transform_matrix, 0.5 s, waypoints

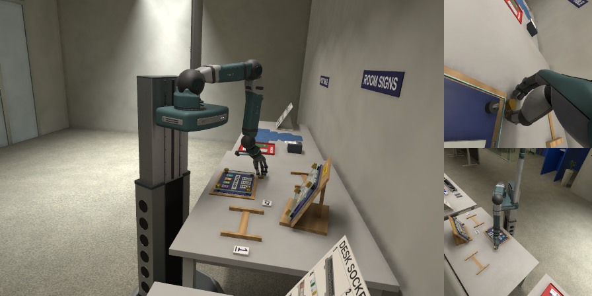R 212 441 22, 25 0 -97, 2 100 0, 36, tips 15 22 124, 24 72 125, 6 73 125. Base. Camera 871 -950 606, -53 80 -28, 82 57 5
matrix: -0.969 0.016 0.247 0.212 0.015 1.000 -0.005 0.441 -0.247 -0.001 -0.969 0.022; gripper: 0.036; thumb: 0.015 0.022 0.124; index: 0.024 0.072 0.125; middle: 0.006 0.073 0.125
base: 0.000 0.000 0.000

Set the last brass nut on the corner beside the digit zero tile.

matrix: -0.969 0.019 0.246 0.212 0.018 1.000 -0.005 0.441 -0.246 0.000 -0.969 0.016; gripper: 0.026; thumb: 0.015 0.027 0.124; index: 0.024 0.068 0.125; middle: 0.006 0.068 0.125
base: 0.000 0.000 -0.001
